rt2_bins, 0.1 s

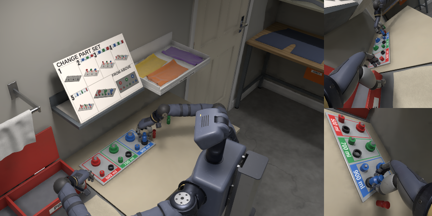R 550 -270 65, 0 0 -100, 91 41 0, 21, tips 15 28 124, 24 63 125, 6 64 125, -10 43 56, -22 41 51. L 573 213 117, 4 -25 -97, -15 95 -26, 50, tips 15 -14 124, 23 -79 125, 6 -80 125, -10 -40 66, -21 -39 59. Base. Camera -209 986 1431, 36 -70 -62, -87 -49 4

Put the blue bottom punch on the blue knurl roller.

0 128 128 128 129 126 128 240 128 128 128 128 128 128 128 128 128 128 128 128 128 128 128 128 128 128 128 128 128 121 128 128 128 128 128 128 128 128 128 128 128 128 128 128 128 128 128 128
